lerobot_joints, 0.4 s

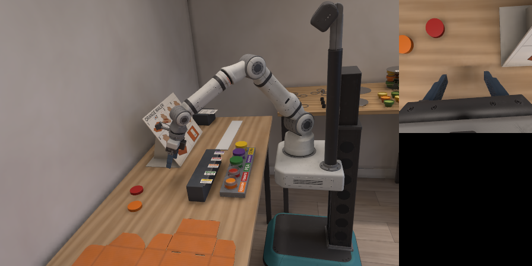R joints -39 32 85 -15 48 44, 593 376 108, 33 2 -94, 6 -100 0, 75. Torso joints 413. Base. Camera 47 1439 730, 32 -86 -39, -95 -29 -13
{"j1.pos": -39.0, "j2.pos": 32.0, "j3.pos": 85.1, "j4.pos": -15.1, "j5.pos": 48.1, "j6.pos": 44.2, "grip.pos": 69, "t1.pos": 413.4, "forward.pos": 0.0, "left.pos": 0.0, "turn_left.pos": 0.0}

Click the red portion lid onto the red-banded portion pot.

{"j1.pos": -39.0, "j2.pos": 46.6, "j3.pos": 59.9, "j4.pos": -16.3, "j5.pos": 54.6, "j6.pos": 41.9, "grip.pos": 69, "t1.pos": 413.3, "forward.pos": 0.1, "left.pos": 0.0, "turn_left.pos": 0.0}
